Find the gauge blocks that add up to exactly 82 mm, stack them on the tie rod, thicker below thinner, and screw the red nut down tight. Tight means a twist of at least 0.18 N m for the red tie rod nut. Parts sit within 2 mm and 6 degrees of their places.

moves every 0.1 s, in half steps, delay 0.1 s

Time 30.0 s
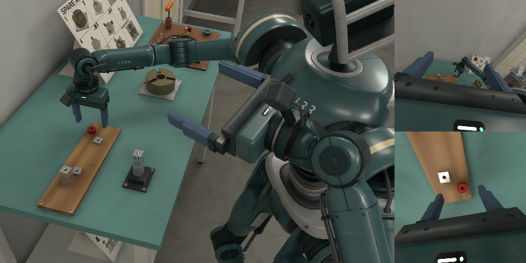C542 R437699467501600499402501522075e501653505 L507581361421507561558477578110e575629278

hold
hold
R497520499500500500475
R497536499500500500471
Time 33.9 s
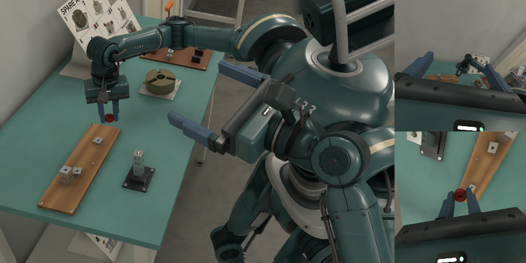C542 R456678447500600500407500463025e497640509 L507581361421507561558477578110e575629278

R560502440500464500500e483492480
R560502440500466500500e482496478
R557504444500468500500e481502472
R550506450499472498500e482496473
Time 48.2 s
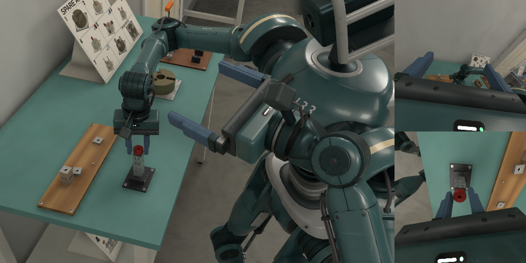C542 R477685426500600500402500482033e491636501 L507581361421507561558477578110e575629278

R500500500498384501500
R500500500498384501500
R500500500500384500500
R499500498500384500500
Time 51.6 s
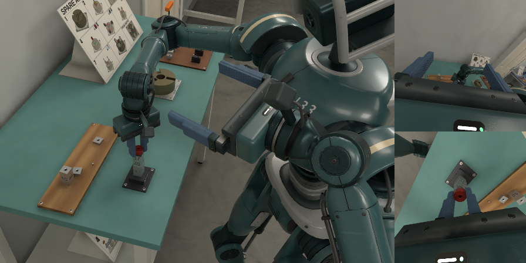C542 R477685426501600500423501436025e491635501 L507581361421507561558477578110e575629278

R499500498500614500500
R499500498500616500500
R498500497500614500500e500502500
R496500498500616500500
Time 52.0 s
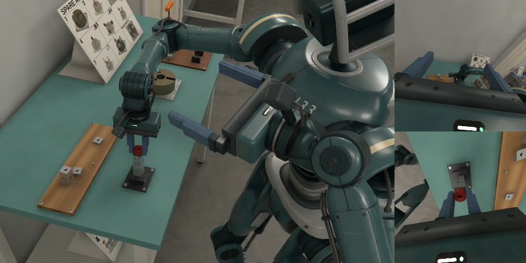C542 R478685426501600500403501524025e491638500 L507581361421507561558477578110e575629278

R496500498500616500500
R496500498502616499500
R496500498502614499500
R497500499501614502500
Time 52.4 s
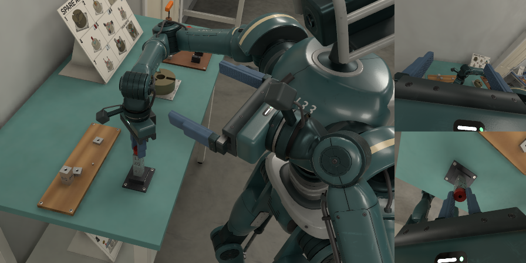C542 R478685426501600500453500588025e491639500 L507581361421507561558477578110e575629278

R496500500501616502500
R496500500503618501500
R496500500503618501500
R496500500503616501500
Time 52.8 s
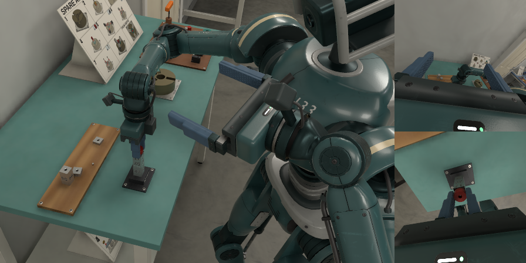C542 R478685426501600500524500597025e492642499 L507581361421507561558477578110e575629278

R496500500502614499500
R497500502502616499500
R497500502503608501500
R497500502503570501500
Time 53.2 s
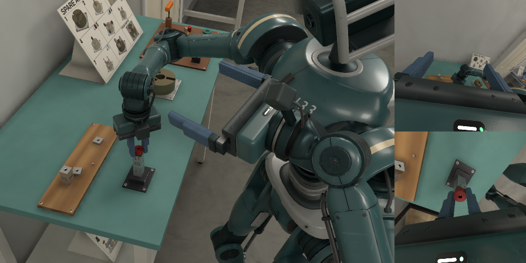C542 R478685426501600500592500538025e493645499 L507581361421507561558477578110e575629278

R498500501500528500500
hold
hold
R498500501500498500514
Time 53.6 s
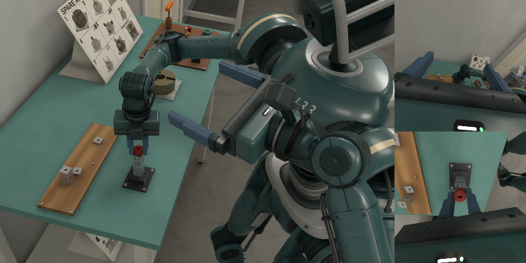C542 R478685426500600500600500507025e493646498 L507581361421507561558477578110e575629278

R498500501500498500508
hold
hold
R500500500500492500500
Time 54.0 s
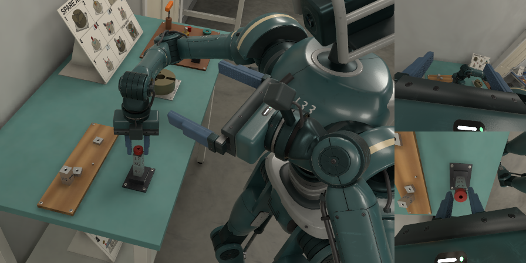C542 R477685426500600500600500508033e493646498 L507581361421507561558477578110e575629278

R500500500500454500500
R500500500500412500500
R500500500500388500500
R500500500498384501500
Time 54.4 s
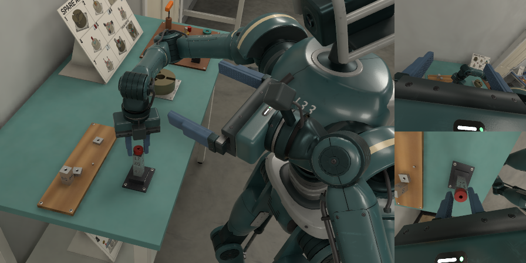C542 R477685426500600500596500529033e492645498 L507581361421507561558477578110e575629278

R500500500498386501500
R500500500498384501500e496480505
R500500500500384500500
R500500500500384500500
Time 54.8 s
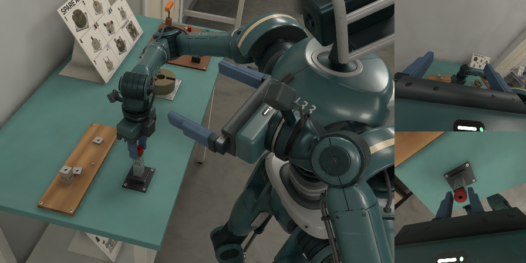C542 R477685426500600500533500594033e492642499 L507581361421507561558477578110e575629278

R500500500498384501500
R500500500498384501500
R500500500498384501500
R500500500500384500500
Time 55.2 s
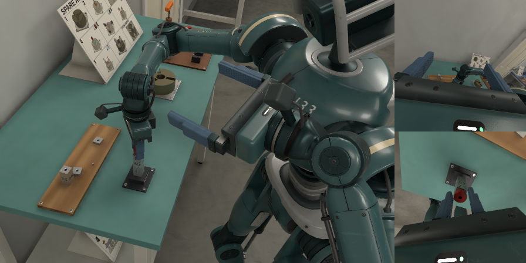C542 R477685426500600500453500588033e491639500 L507581361421507561558477578110e575629278

R500498500500384500500
R500500500500384500500
R500500500498384501500
R500500500497384499500
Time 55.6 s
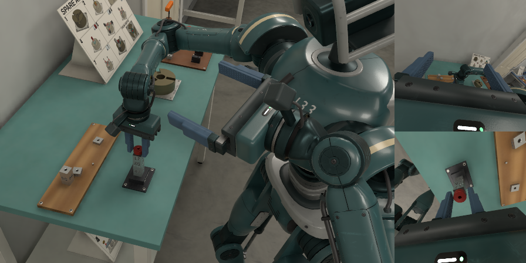C542 R477685426500600500403500524033e491637500 L507581361421507561558477578110e575629278

R500500500499384498500
R500500500500386500500e496484500
R500500500498386501500
R500500500498386501500
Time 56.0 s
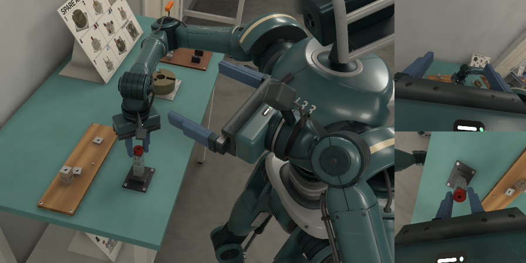C542 R477685426501600500418501443033e490635500 L507581361421507561558477578110e575629278

R500500500498384501500
R500500500500384500500
R500500500500386500500
R500500500498386501500
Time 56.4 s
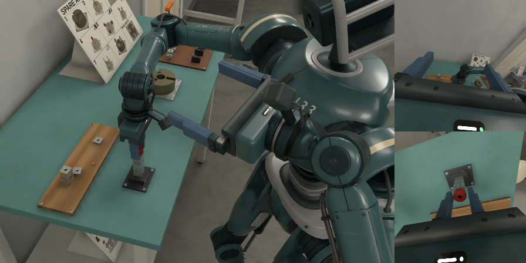C542 R477685426500600500486500401033e490633501 L507581361421507561558477578110e575629278

R500500500498386501500
R500500500500382500500
R500500500500384500500
R500500500498392501500e498486501
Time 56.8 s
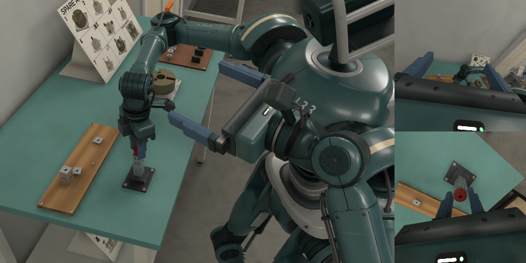C542 R477685426501600500564500424033e490632501 L507581361421507561558477578110e575629278

R500498500498430501500
hold
R500500500
R500500500500500500488
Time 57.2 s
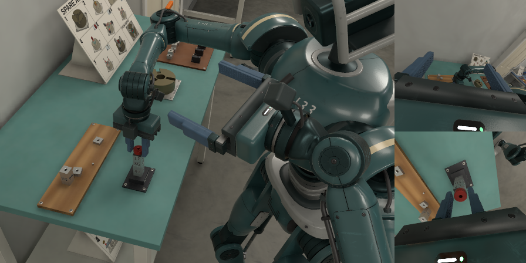C542 R477685426500600500594499465033e490630501 L507581361421507561558477578110e575629278

hold
hold
hold
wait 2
R498500501500546500500
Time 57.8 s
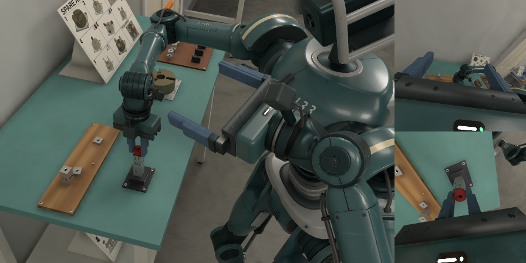C542 R477685426501600500594499466025e490630501 L507581361421507561558477578110e575629278

R498500501502594499500
R498500501502616499500
R498500501502616499500
R500500500502616499500
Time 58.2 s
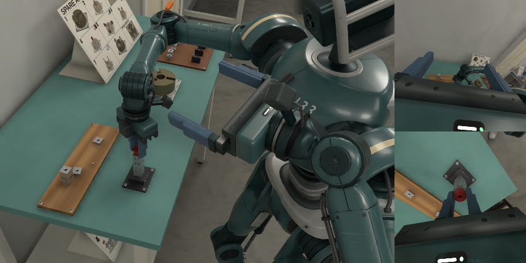C542 R477685426501600500563499423025e490631501 L507581361421507561558477578110e575629278

R500500500502616499500
R500502500500616500500
R500502500501614502500
R500502500502616499500
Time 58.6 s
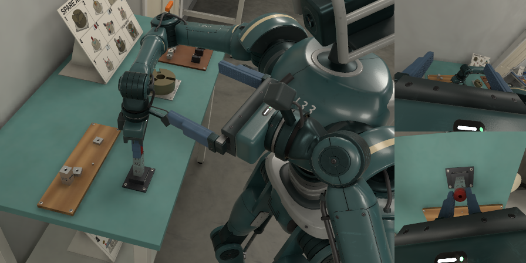C542 R477685426501600500485500401025e490633501 L507581361421507561558477578110e575629278

R499500498502616499500
R499500498500616500500
R499500498500614500500
R499500498500616500500
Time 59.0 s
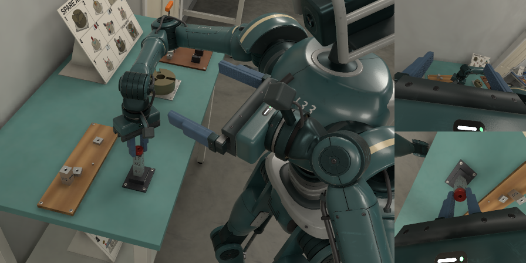C542 R477685426500600500417500444025e490635500 L507581361421507561558477578110e575629278

R499500498500616500500
R499500498502616499500e499502498
R498500497502616499500
R496500498502616499500
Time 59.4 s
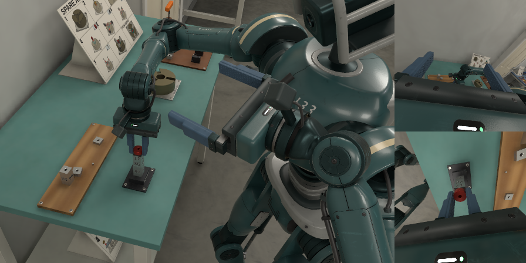C542 R478685426500600500403500524025e491637500 L507581361421507561558477578110e575629278

R496502498500616500500
R496502498500616500500
R496502498501616502500
R497502499501616502500
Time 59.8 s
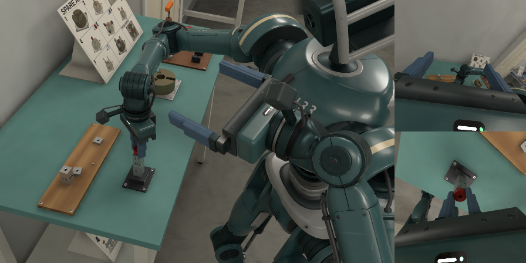C542 R478685426501600500444500583025e491639500 L507581361421507561558477578110e575629278

R496500500500616500500
R496500500500616500500
R496502500502616499500
R496502500503614501500
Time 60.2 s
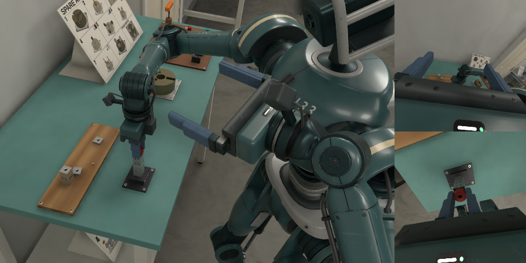C542 R478685426501600500534500594025e492642500 L507581361421507561558477578110e575629278

R496502500503616501500
R497502502503616501500
R497500502502608499500
R498500501502568499500
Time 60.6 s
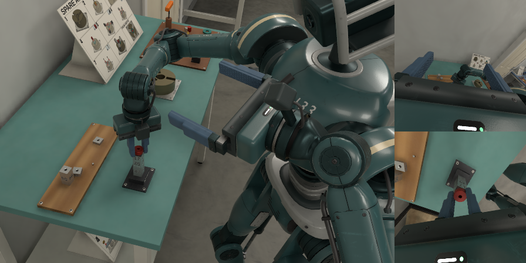C542 R478685426500600500593500538025e492645499 L507581361421507561558477578110e575629278

R498500501500528500500
hold
hold
R498500501500500500515
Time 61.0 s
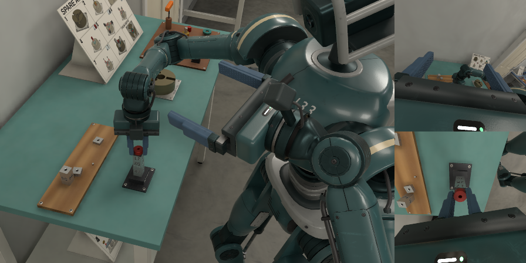C542 R478685426501600499600499508025e493646498 L507581361421507561558477578110e575629278

R498500501501500502508
hold
R500500500500498500500
R500500500500492500500
